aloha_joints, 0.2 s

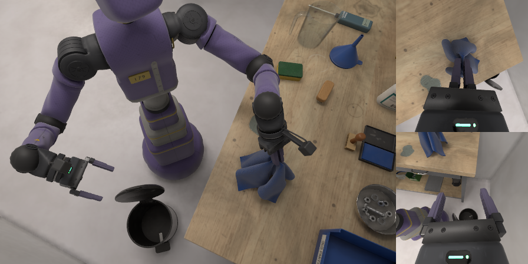R joints 17 44 19 118 -88 83 -38, 364 -201 1110, 53 72 -45, 83 -54 13, 68. L joints 62 45 -32 99 -137 99 39, 470 249 1097, 57 12 -81, 21 -98 0, 6. Torso joints 418. Camera 548 -5 1723, -34 12 -93, 36 93 -1
[1.078, 0.778, -0.566, 1.734, -2.388, 1.725, 0.674, 0.08, 0.298, 0.765, 0.335, 2.058, -1.536, 1.444, -0.655, 1.00, 0.418]

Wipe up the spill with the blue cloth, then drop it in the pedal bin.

[1.077, 0.945, -0.554, 1.895, -2.262, 1.788, 0.805, 0.06, 0.296, 0.764, 0.334, 2.058, -1.538, 1.444, -0.656, 1.00, 0.418]
